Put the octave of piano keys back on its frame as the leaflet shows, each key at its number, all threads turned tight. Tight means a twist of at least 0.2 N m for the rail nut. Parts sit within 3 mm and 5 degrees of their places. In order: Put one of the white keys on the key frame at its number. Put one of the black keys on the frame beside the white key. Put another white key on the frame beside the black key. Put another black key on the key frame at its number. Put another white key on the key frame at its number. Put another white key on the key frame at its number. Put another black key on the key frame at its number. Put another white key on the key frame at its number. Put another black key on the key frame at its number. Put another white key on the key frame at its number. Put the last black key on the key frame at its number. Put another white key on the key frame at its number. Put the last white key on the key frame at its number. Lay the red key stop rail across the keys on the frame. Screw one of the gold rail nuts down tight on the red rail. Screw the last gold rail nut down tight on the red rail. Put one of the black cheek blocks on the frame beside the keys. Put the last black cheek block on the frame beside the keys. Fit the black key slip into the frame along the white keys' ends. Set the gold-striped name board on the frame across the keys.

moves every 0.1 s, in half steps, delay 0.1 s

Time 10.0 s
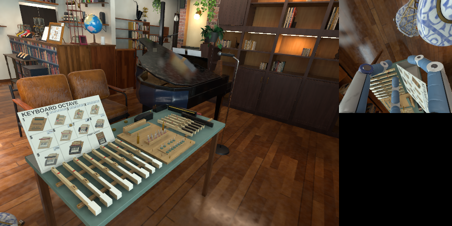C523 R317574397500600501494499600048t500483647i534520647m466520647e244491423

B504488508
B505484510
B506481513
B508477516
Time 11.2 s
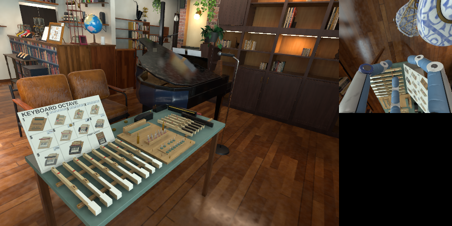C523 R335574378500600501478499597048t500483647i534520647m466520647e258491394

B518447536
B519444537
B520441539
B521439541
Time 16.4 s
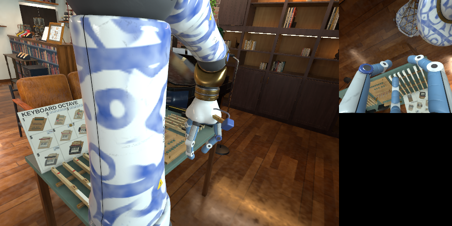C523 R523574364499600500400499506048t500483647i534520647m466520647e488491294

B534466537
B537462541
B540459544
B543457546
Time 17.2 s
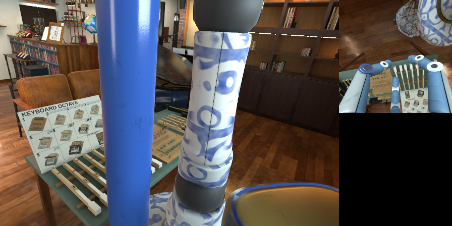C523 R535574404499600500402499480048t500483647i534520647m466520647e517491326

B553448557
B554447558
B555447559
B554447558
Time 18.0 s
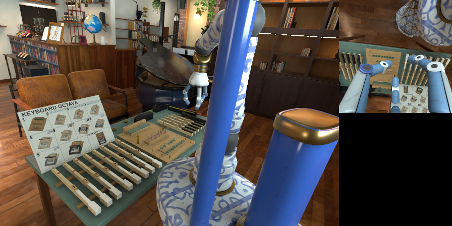C523 R533574459499600499414499449048t500483647i534520647m466520647e543491379

B549451553
B547454551
B544456548
B541459545
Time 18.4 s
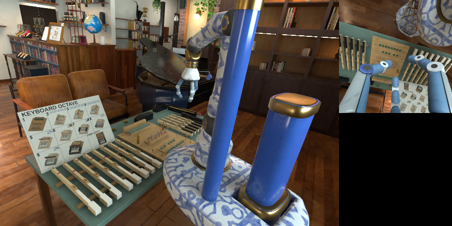C523 R527574483499600499423499436048t500483647i534520647m466520647e548491406

B538462542
B535465538
B531469533
B527472530
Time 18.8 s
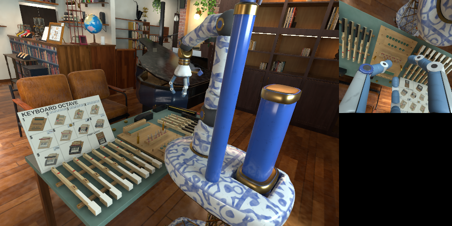C523 R519574501500600499431499427048t500483647i534520647m466520647e550491427

B522476525
B519480521
B515485516
B510489512
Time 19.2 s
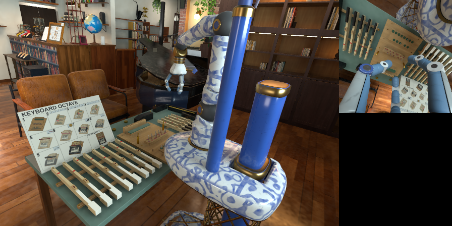C523 R513574511500600499437499423048t500483647i534520647m466520647e549491441

B505494507
hold
hold
hold
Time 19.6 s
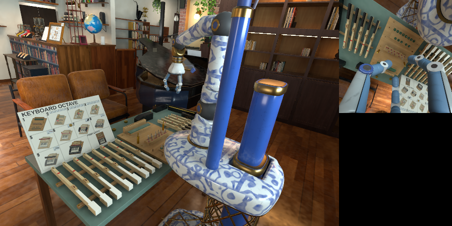C523 R512574513500600499438499422048t500483647i534520647m466520647e549491445

hold
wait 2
R498500500
R490504503
R471510505
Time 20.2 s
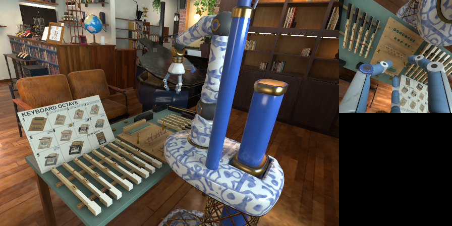C523 R512574513500600499438499422048t500483647i534520647m466520647e549491445

R449518508500500502500
R423530507
R397542499498500502500
R374552489
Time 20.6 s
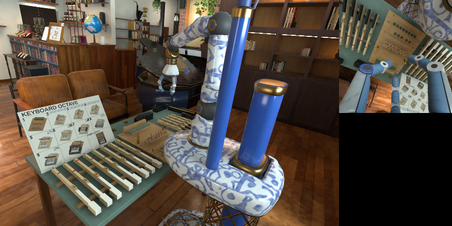C523 R502578514499600499438499422048t500483647i534520647m466520647e545491452

R356564472500500504500e430516564
R345578449500500504500e409524549
R338590424e391532535
R343600400e383540520
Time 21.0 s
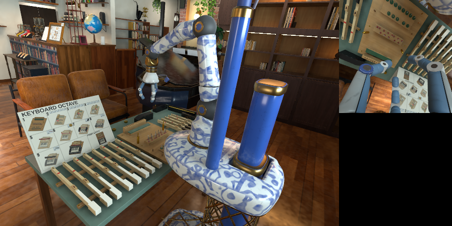C523 R473591509499600497438497422048t500483647i534520647m466520647e531494466

R356604379e381548497
R374606364502498502500e386554476
R395604358e396556459
R418598361502498502500e410554449
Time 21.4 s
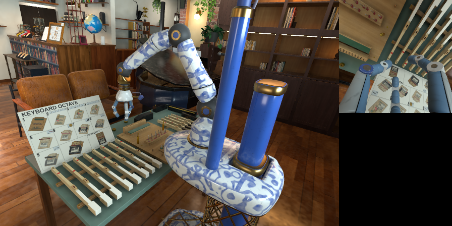C523 R443613486501600498438499422048t500483647i534520647m466520647e506504467

R443586372
R463572391502500502500
R476554416502500502500
R487534446
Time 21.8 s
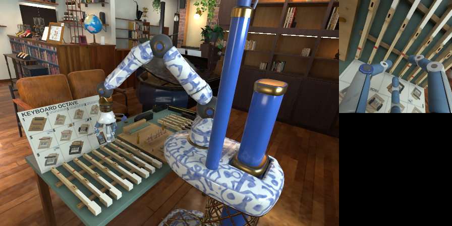C523 R429631460501600499439500421048t500483647i534520647m466520647e489515456

R495514477
R500504496500498502500
hold
R500498500
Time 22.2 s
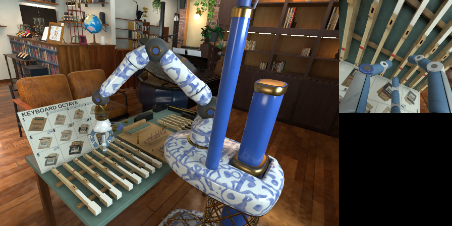C523 R427636453500600500439500421048t500483647i534520647m466520647e486518453

hold
hold
R500510500
R500524500
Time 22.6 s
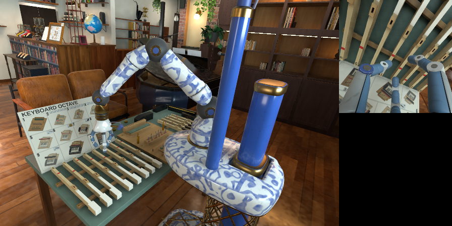C523 R427636453500600500439500421048t500483647i534520647m466520647e486518453

R500542500
R500554500
R500548500
R502532500
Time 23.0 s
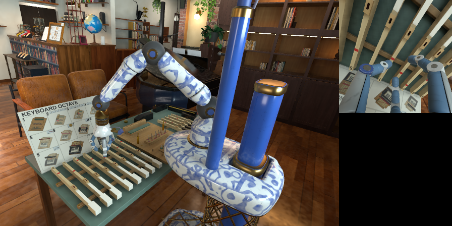C523 R427644453500600500439500421048t500483647i534520647m466520647e483522453

R502516500
hold
hold
hold
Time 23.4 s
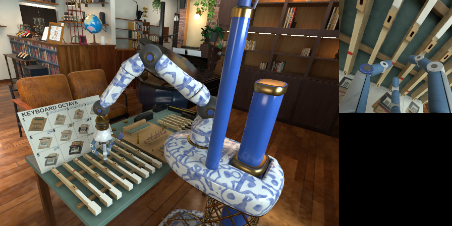C523 R427648453500600500439500421048t500483647i534520647m466520647e481525453

R504504502500502500500
R507510507
R509520509
R507528509
R505526505
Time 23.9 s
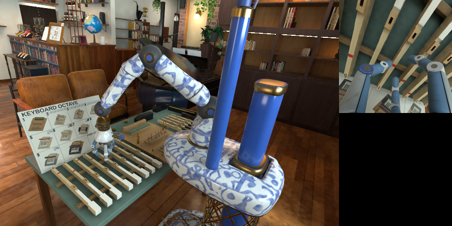C523 R429650454500600500438500421048t500483647i534520647m466520647e480526454

R502520502
hold
hold
hold
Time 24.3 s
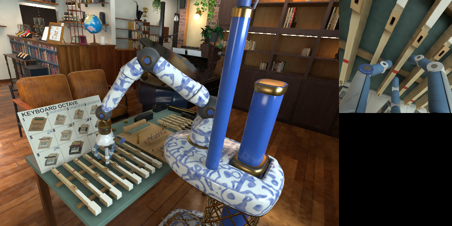C523 R429655455500600500439500421048t500483647i534520647m466520647e478528454

hold
Rt500511499i489494500m511494500
hold
hold
Rt500504499i495497499m505497499
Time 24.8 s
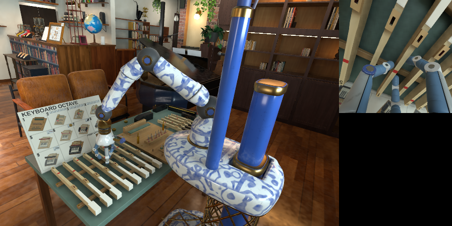C523 R429655455500600500438500421033t500490646i527516647m473516647e478528454

Rt500506498i495496499m505495499
Rt500508497i494494498m506494498
Rt500510495i493493497m507492497
Rt500512493i494492496m507491496
Rt500513492i495491496m506490496
Rt500514492i497490497m505490496
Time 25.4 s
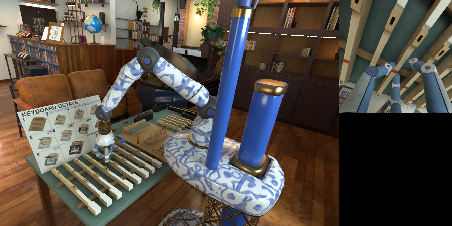C523 R429655455500600500439500421023t500492646i521514646m478514647e478528454

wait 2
R500488500
R502474502
R509454511
R517440526
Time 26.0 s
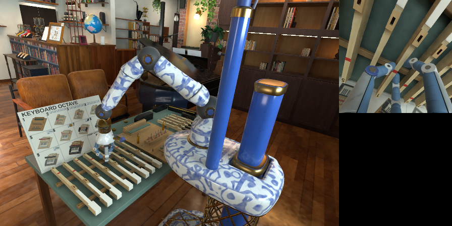C523 R429652455500600500438500421023t500492646i521514646m478514646e479526454

R532442550
R544454572e540458531
R550460583
R552464585
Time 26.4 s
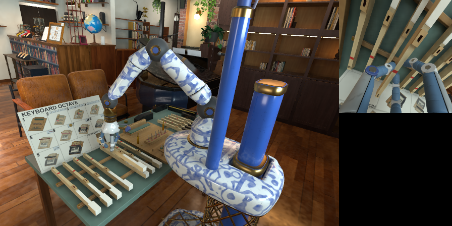C523 R435641465499600500438500421023t500492646i521514646m478514646e488517459

R554468587
R554474587500498498500
R554480587
R554488587
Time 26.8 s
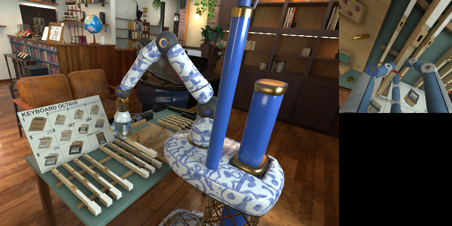C523 R447635482499600500439499421023t500492646i521514646m478514646e497510468

R555496589502500498500
R554502587
R549514579
R540524565
